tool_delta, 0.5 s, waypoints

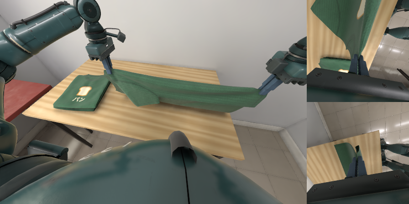R 406 262 276, 0 100 -1, -20 0 -98, 4. L -197 263 407, 0 100 -2, -19 -2 -98, 4. Base. Head 12 50. Camera 532, 0 77 64, 100 0 0

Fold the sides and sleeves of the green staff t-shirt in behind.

R500500499500500500496 L500500499500500500496 E499499
